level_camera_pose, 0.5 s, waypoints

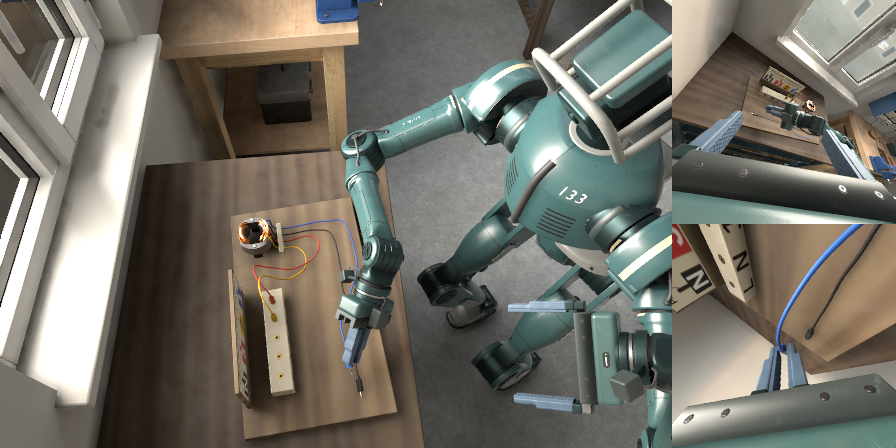R -14 969 306, -30 62 -73, 63 70 34, 10. L 222 701 223, -85 48 22, -1 -43 90, 110. Base. Camera 1062, -4 85 53, 100 5 0
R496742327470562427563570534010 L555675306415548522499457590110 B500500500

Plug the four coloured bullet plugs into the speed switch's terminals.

R478738335445571455515561578000
